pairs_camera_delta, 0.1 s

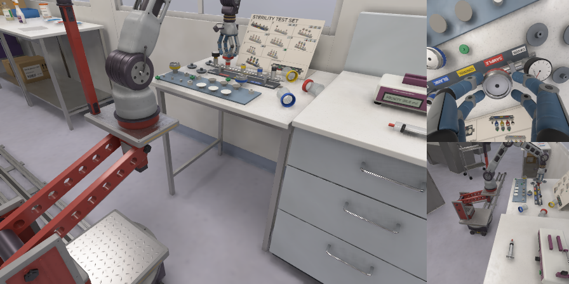R 77 -462 1321, -1 83 55, -56 -46 69, 49, tips 19 -32 146, 18 33 147, -18 32 146, -18 -32 146. Base. Camera 1316, 0 -83 -55

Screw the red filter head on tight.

position x=+0 y=+0 z=+0 rotation rx=-0.1 ry=-11.5 rz=-7.7 grip=+1 thumb thumb_x=+0 thumb_y=-1 thumb_z=+0 index index_x=+0 index_y=+1 index_z=+0 middle middle_x=+0 middle_y=+1 middle_z=+0 ring ring_x=+0 ring_y=+0 ring_z=+0
